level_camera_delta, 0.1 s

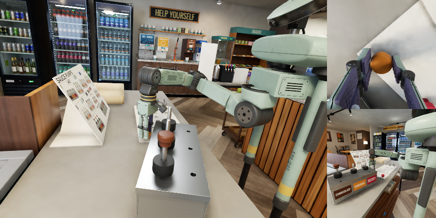R -44 365 707, 0 100 0, 48 0 88, 34. Base. Camera 397, 3 34 94, 100 -8 0

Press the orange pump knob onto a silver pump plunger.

R500500500500500500466 B500500500
